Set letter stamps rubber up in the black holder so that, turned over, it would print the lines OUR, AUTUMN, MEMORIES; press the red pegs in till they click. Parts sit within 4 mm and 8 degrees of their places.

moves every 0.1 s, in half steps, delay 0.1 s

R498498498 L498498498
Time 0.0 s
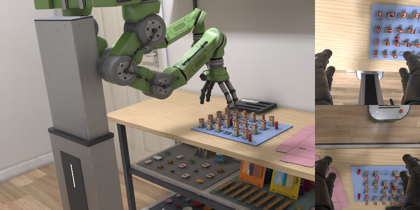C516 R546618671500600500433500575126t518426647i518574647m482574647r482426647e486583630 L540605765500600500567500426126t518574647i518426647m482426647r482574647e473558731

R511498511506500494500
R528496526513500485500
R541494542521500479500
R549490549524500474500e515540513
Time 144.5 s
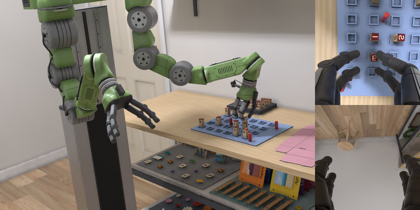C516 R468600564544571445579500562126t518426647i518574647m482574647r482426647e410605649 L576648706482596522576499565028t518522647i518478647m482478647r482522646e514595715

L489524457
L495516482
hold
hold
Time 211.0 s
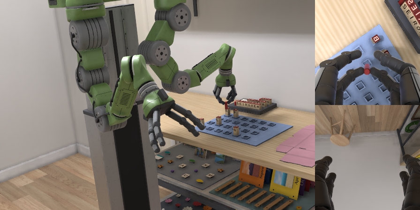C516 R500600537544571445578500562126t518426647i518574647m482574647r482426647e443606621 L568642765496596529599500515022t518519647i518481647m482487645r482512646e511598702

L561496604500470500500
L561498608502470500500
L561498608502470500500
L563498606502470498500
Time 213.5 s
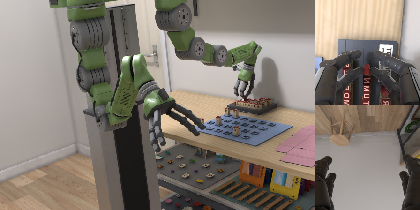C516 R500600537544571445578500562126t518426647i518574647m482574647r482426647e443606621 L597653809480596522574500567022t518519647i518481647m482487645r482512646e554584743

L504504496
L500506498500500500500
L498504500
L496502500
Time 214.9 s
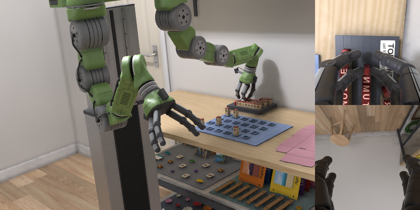C516 R500600537544571445578500562126t518426647i518574647m482574647r482426647e443606621 L598657809480596521574501567022t518519647i518481647m482487645r482512646e555584744

L496520498
L496518498
hold
L496516498
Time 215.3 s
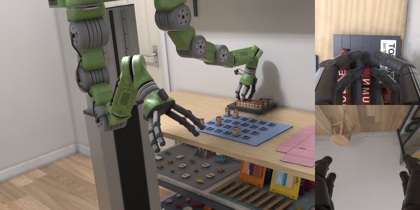C516 R500600537544571445578500562126t518426647i518574647m482574647r482426647e443606621 L598658809481596521574500567022t518519647i518481647m482487644r482512645e556583744

hold
L496508498
L496502498
L496502498
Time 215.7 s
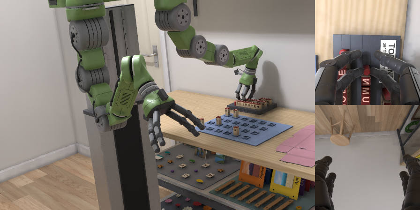C516 R500600537544571445578500562126t518426647i518574647m482574647r482426647e443606621 L598658809481596521574500567022t518519647i518481647m482487644r482512645e555584744

hold
hold
hold
L496500498t500498500i500502500m500496502r500502501
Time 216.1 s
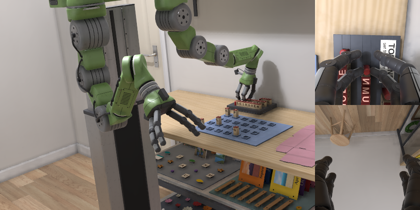C516 R500600537544571445578500562126t518426647i518574647m482574647r482426647e443606621 L598657809480596521574501567022t518519647i518481647m482487645r482512645e555584744

L496498498t500496498i500506498m500501500r500498499
Lr500497499
Lt500498499
hold
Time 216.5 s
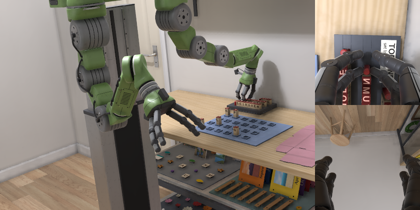C516 R500600537544571445578500562126t518426647i518574647m482574647r482426647e443606621 L598657809480596521574501567012t518515645i518487645m482486645r482513645e555584744

L496498500
L496496500
L498492500
L498484500
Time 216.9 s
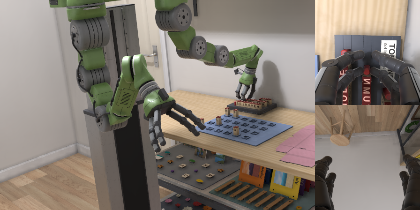C516 R500600537544571445578500562126t518426647i518574647m482574647r482426647e443606621 L598657809480596521574501567012t518515645i518487645m482486645r482513646e555584743

L498472500
L498462500
L496458498t500499500
L498466498i500501500m500501500
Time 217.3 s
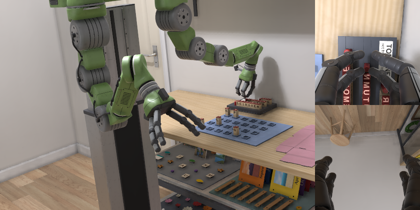C516 R500600537544571445578500562126t518426647i518574647m482574647r482426647e443606621 L598650809480596521574501567012t518515645i518487645m482488645r482510645e554583743

L498476500t500501501i500499502m500498502r500504502
Lt500501501i500499501m500499501r500501501
Lt500499500i500502500m500502500r500498500
Lt500500501i500501500m500500501r500501500
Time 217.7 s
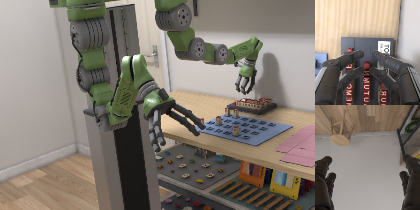C516 R500600537544571445578500562126t518426647i518574647m482574647r482426647e443606621 L598647809480596521574501567012t518515646i518487646m482487646r482511646e554582743

Lt500498499i500504499m500504499r500498499
Lt500499501i500501501m500501501r500499501
L496502498t500496500i500503501m500504500r500498501
L496510498i500503501m500503501r500497501
L498516500t500495500i500505500m500505500r500496500
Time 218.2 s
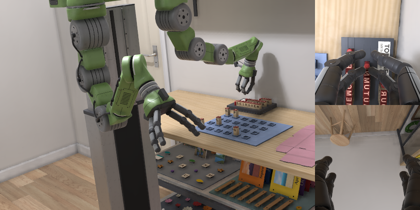C516 R500600537544571445578500562126t518426647i518574647m482574647r482426647e443606621 L598647809480596521574501567008t518513647i518489647m482489646r482510646e554582743

L498518500t500495500i500506500m500505500r500495500
L498516500t500495500m500504500
L496516498t500499499i500502499m500502499r500498499
L498516500t500492496i500513494m500513494r500487494
